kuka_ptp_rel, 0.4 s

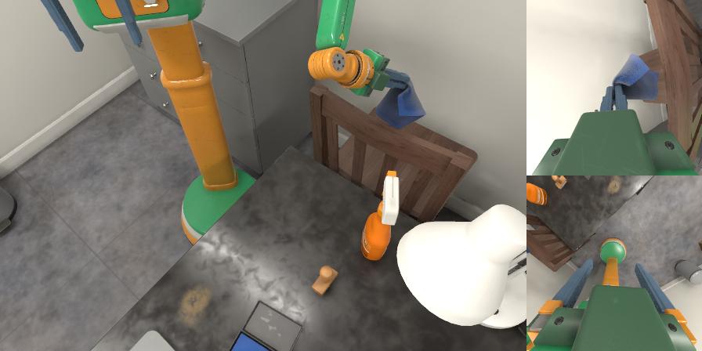R joints 142 -2 -112 62 -34 98 -123, 329 10 1255, 0 0 -100, 0 -100 0, 80. L joints 77 76 -110 94 43 -99 58, 243 535 1013, -29 78 -55, 33 -46 -83, 4. Torso joints 913. Camera 825 238 1576, -56 -3 -83, 8 99 -8

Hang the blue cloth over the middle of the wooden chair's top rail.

R: PTP_REL {A1 -0.10, A2 0.05, A3 -0.06, A4 -0.09, A5 -0.06, A6 0.02, A7 -0.13}
L: PTP_REL {A1 -0.19, A2 -4.50, A3 1.23, A4 -1.10, A5 1.68, A6 -2.02, A7 1.65}
L: GRIP(0.0)
